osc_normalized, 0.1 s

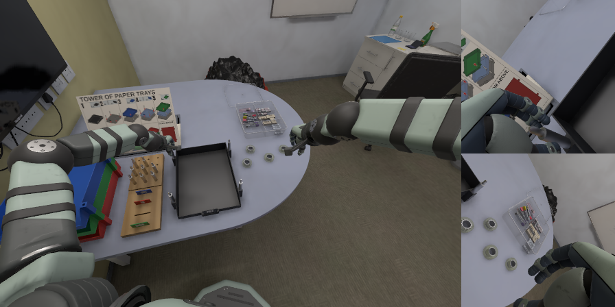R 572 -126 280, 11 -17 -98, 95 32 5, 30, tips 13 18 105, 20 60 105, 5 61 105, -9 34 55. L 621 385 103, 6 -2 -100, -96 -28 -5, 22, tips 12 -22 104, 20 -55 105, 5 -57 105, -8 -35 49. Base. Camera 132 16 707, 65 12 -75, 19 -98 0

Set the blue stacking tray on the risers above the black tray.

[0.063, -0.026, -0.030, -0.050, -0.022, 0.039, 0.25, 0.000, 0.000, 0.000, 0.000, 0.000, 0.000, 0.000, 0.000, 0.000, 0.000, 0.000, 0.000, -0.002, -0.012, 0.090, 0.013, 0.004, -0.013, 0.25, 0.000, 0.000, 0.000, 0.000, 0.000, 0.000, 0.000, 0.000, 0.000, 0.000, 0.000, 0.000, 0.000, 0.000, 0.000]
